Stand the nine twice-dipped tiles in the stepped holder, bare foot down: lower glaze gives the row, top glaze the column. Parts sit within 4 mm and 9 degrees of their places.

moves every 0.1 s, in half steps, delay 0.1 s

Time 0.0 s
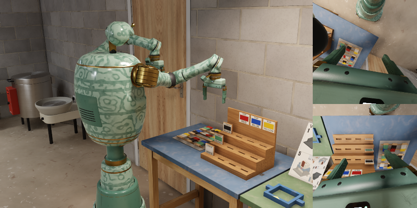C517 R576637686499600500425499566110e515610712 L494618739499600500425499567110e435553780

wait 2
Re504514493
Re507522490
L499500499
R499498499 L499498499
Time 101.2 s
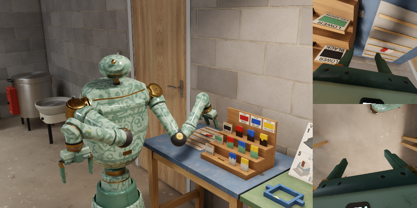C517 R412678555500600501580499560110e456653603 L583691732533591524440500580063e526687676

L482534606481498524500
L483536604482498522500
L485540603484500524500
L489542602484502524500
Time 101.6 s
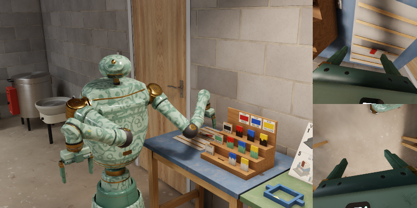C517 R412678555500600501580499560110e456653603 L580699754517598512439501580098e543680687

L492546596485502519500
L495548588488500517500
L497542566491500514500
L502532540
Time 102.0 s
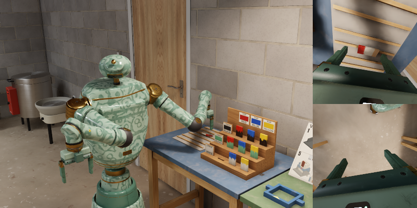C517 R412678555500600501580499560110e456653603 L578709773503600501440501580098e551678707

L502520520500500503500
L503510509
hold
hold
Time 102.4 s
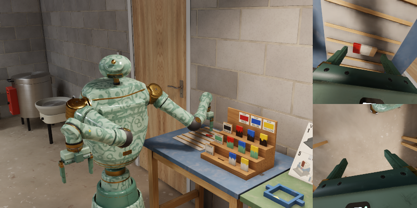C517 R412678555500600501580499560110e456653603 L579713776500600500441500580098e551679713

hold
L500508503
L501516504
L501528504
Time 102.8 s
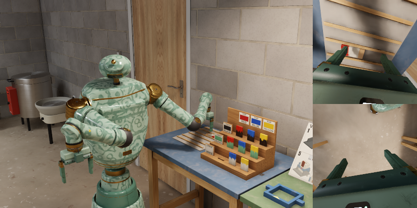C517 R412678555500600501580499560110e456653603 L579714777500600500441500580098e551679714

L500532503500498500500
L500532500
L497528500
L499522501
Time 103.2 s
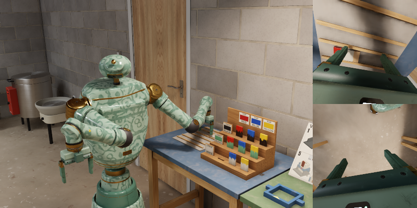C517 R412678555500600501580499560110e456653603 L579720777500600500440500580098e548683715

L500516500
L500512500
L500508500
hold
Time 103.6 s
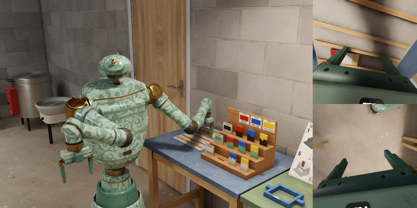C517 R412678555500600501580499560110e456653603 L579724777500600500440500580098e546685715

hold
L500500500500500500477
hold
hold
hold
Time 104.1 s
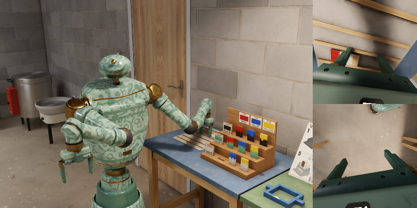C517 R412678555500600501580499560110e456653603 L579724777500600500440500580075e546685715

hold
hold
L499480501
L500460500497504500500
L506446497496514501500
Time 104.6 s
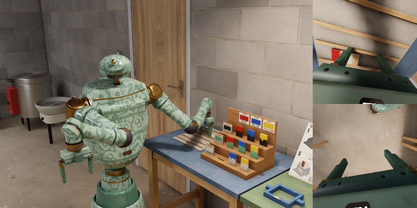C517 R412678555500600501580499560110e456653603 L579721777500600500440500580075e547684715

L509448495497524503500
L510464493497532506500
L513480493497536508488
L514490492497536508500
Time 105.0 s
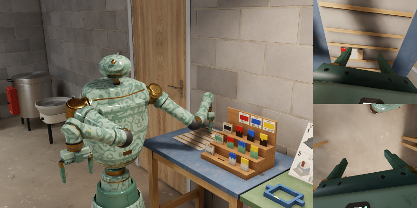C517 R412678555500600501580499560110e456653603 L581713776497600498456500590075e552678715

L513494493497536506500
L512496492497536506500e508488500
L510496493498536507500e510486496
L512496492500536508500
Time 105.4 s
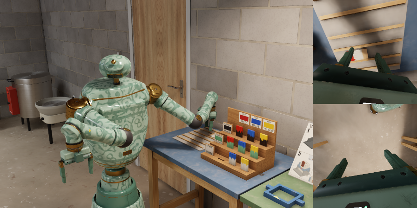C517 R412678555500600501580499560110e456653603 L584712774491600498481501598063e553676716

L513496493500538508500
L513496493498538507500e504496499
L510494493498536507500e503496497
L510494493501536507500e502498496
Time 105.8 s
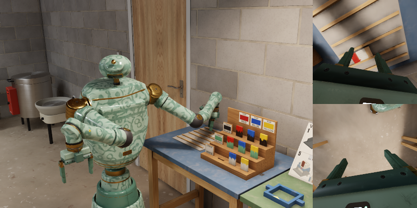C517 R412678555500600501580499560110e456653603 L587711772485599500508501600063e554675716

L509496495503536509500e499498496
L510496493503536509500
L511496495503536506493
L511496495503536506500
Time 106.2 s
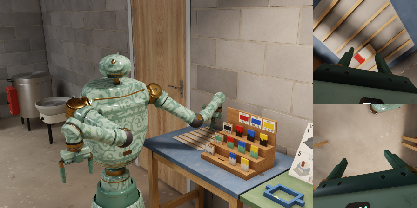C517 R412678555500600501580499560110e456653603 L589710771480598507534500594063e554674715

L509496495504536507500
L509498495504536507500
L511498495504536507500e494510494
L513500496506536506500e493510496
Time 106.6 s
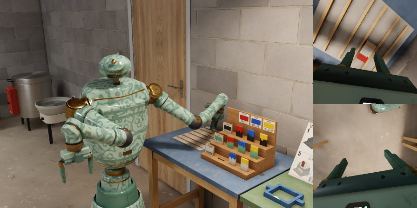C517 R412678555500600501580499560110e456653603 L591709770478596515558500582056e553677715

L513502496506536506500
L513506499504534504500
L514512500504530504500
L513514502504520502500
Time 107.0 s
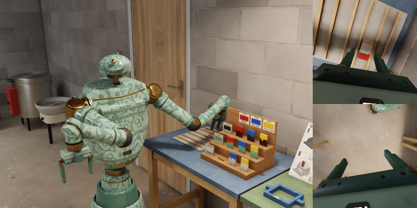C517 R412678555500600501580499560110e456653603 L594710769479595524576501565056e551679715

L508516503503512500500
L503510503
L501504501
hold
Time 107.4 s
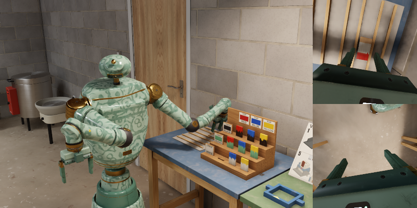C517 R412678555500600501580499560110e456653603 L596713769480594528581500558056e549682717

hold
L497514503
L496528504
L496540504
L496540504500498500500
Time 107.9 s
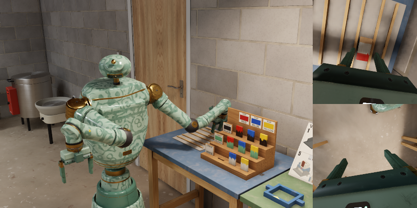C517 R412678555500600501580499560110e456653603 L595716770480594527581500559056e547683718

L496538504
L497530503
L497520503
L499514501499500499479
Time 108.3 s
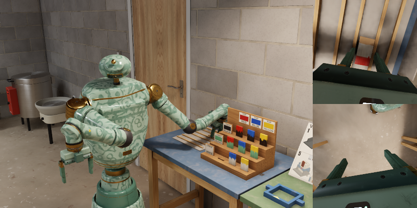C517 R412678555500600501580499560110e456653603 L595723771480594528580500559056e545686720

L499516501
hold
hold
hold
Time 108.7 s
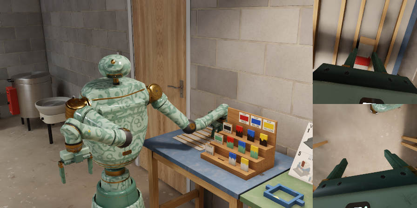C517 R411678555501600501580499560110e456653603 L595723771481594527580499559044e545686720

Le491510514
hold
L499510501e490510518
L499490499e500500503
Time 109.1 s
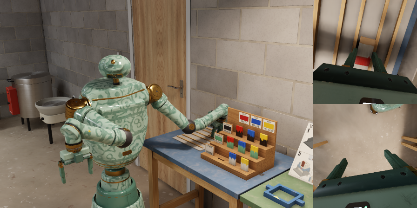C517 R411678555501600501580499560110e456653603 L595723771481594527580499560044e544687721

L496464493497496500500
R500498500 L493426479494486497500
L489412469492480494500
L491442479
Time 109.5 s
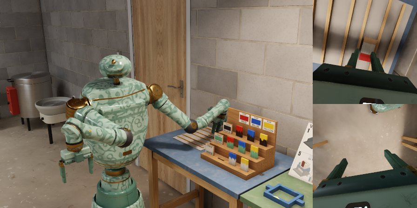C517 R412678555500600501580499560110e456653603 L594714768481595523577500564035e547684718

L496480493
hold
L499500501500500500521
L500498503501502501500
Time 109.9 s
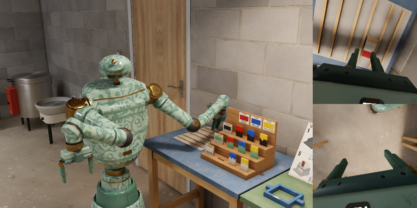C517 R412678555500600501580499560110e456653603 L593709766481596521574500567035e550681713

L504498504503506503500
L510508510506510506500e501500507
L512520513507510504500
L511522512506508503500
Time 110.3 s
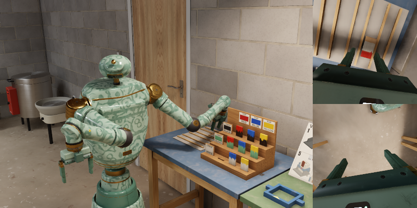C517 R412678555500600501580499560110e456653603 L594710767479595525577501563056e550681714

L507518507
L503510503
L501504501500500500500
hold
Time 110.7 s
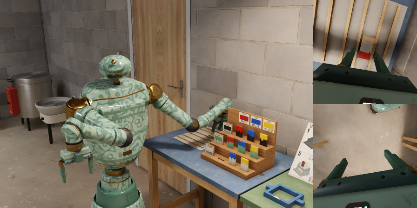C517 R412678555500600501580499560110e456653603 L596714768479594527579500561056e549682717

hold
hold
L497498500499494499507
L497498500497486497500
L497498500497476497500
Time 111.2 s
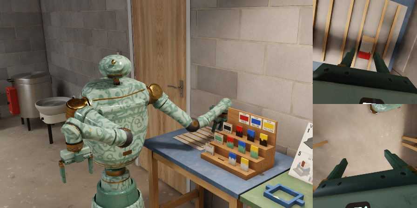C517 R412678555500600501580499560110e456653603 L596714768479594526578500562063e549682716

L497498500496468496500
L497496500494464494500
L496496501494462494500
L496496501494462494500
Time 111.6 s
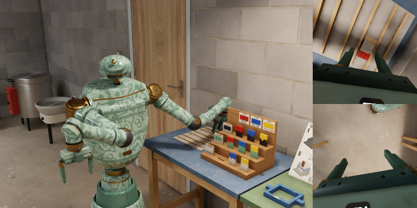C517 R412678555500600501580499560110e456653603 L595713768477596519563500577063e552678716

L497496500496464493500
L499496501497464491500
L499496501497464491500
L499496501496464493500
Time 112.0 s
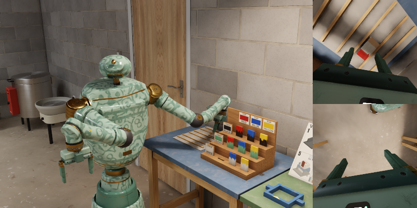C517 R412678555500600501580499560110e456653603 L595713769478597510540500592063e555674715

L499496501497464494500
L499498501499464493500
L499498501500464492500
L497498503500462492500
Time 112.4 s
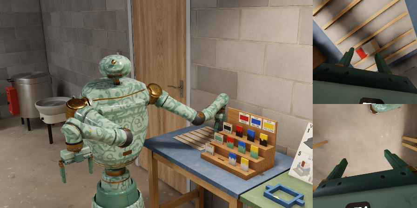C517 R412678555500600501580499560110e456653603 L595712769482598502515500599063e557671715

L497498503500462492535
L500498503500464492500
L500498503502464493500
L501498504503464492500
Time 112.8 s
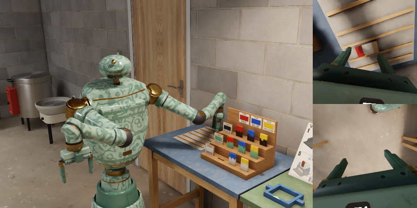C517 R412678555500600501580499560110e456653603 L594712769488599498487500599093e558669713

L498500504503464492500e496504496
L498504504503464492500
L498506507502464493500
L501508507503466494500
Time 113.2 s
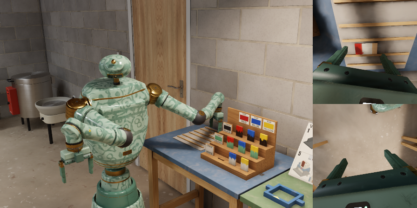C517 R412678555500600501580499560110e456653603 L594712770495600498461500592098e558669712

L501508507503470494500
L503512506504480496500
L504512504503488497500
L503510503
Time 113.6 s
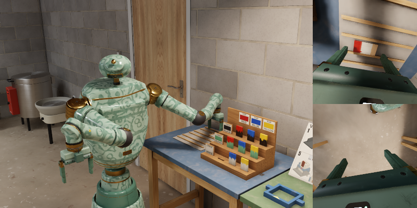C517 R412678555500600501580499560110e456653603 L595714771499600500443500582098e557670711

hold
hold
hold
hold
L499512501
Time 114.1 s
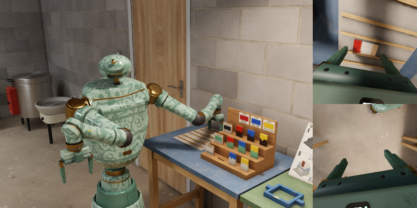C517 R412678555500600501580499560110e456653603 L595715772500600500441500581098e557670712

L497524503
L497534503
L499536501
L499532501
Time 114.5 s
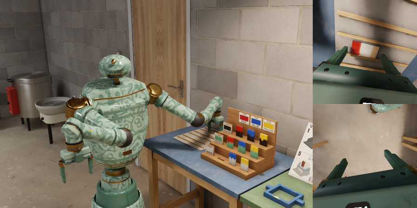C517 R412678555500600501580499560110e456653603 L595721772499600500441500581098e556672713

L499526501
L500518500
L500510500
hold
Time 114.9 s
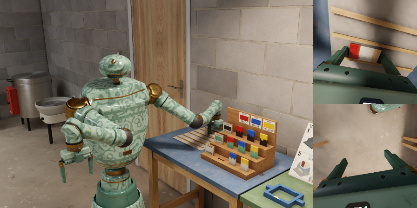C517 R412678555500600501580499560110e456653603 L595726772499600500441500581098e554675714

hold
L500502500500500500477
hold
hold
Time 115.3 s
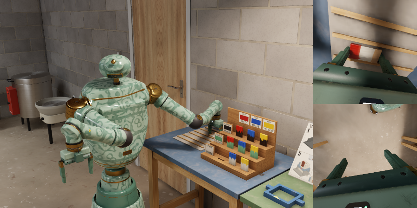C517 R412678555500600501580499560110e456653603 L595726772500600500441500581084e554675713

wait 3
L499480501500498500500
L497460500500494500500
L494450497500482500500
L492458494499468501500
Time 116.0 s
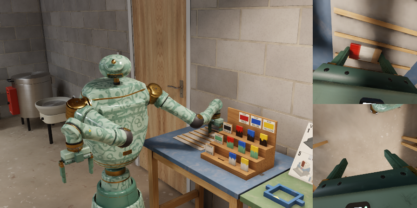C517 R412678555500600501580499560110e456653603 L595722772500600500440500580084e555674712

L490470493499462501500
L490482493500460500500
L490490493500462500500
L487492493500462500500
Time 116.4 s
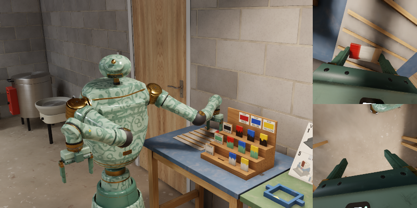C517 R412678555500600501580499560110e456653603 L593716771500600500422500562084e558668709

L489494491500460500500e502494487
L490496493500460503500
L490498493500462503500
L490498493500462500500
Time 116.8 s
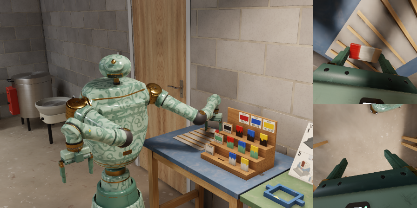C517 R412678555500600501580499560110e456653603 L591715769500600500407500537084e558667706

L489498491500462500500
L489498491500460500500
L489498494500460500500
L490500493500462500500
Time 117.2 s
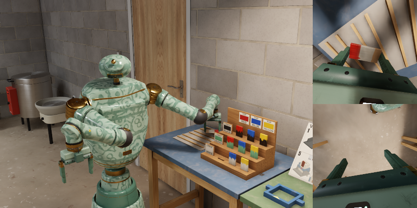C517 R412678555500600501580499560110e456653603 L589715768500600500401500513084e559664702

L489500491500462500500
L489500491501462501500
L490502493501460501500
L490504493500460500500
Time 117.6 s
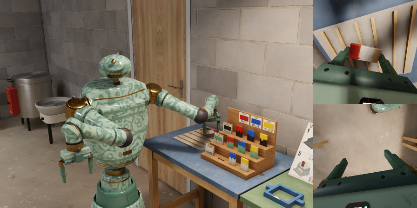C517 R412678555500600501580499560110e456653603 L587715766500600500402500481084e559662699

L490506493500462500500e499498490
L490508493500462500500
L490518493500466500500
L492526494500470500500
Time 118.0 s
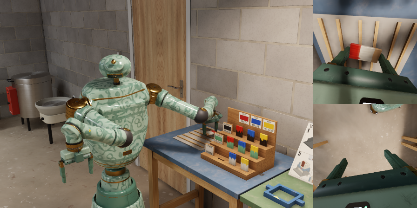C517 R412678555500600501580499560110e456653603 L585716764500600500411500454084e559661697

L494530497500482500500
L497528500500492500500
L497520500
L499512501500498500514
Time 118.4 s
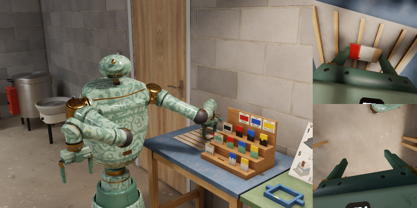C517 R412678555500600501580499560110e456653603 L584722763500600500419500442084e558662696

L500506500
hold
hold
L500496500
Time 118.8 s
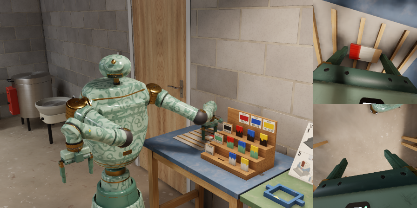C517 R412678555500600501580499560110e456653603 L584724763500600500419500441098e558663697

L499480501
L499462501500504500500
L500448500497514497500
L500446500494524497500
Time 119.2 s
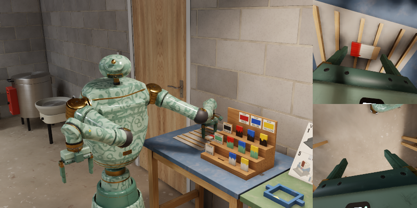C517 R412678555500600501580499560110e456653603 L584719763500600500418500443098e559661696

L500460500493530496500
L501478499492534497465e505496511
L501488499492536497500
L501492501492536497500
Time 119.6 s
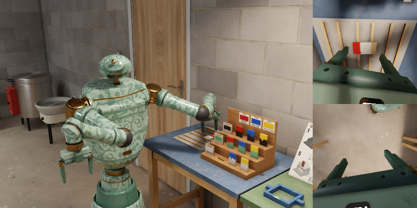C517 R412678555500600501580499560110e456653603 L584712763502600494407500463077e561657697

L500494500490536496500
L501494499490536498500
L501494499490536498500
L500496500490536498500
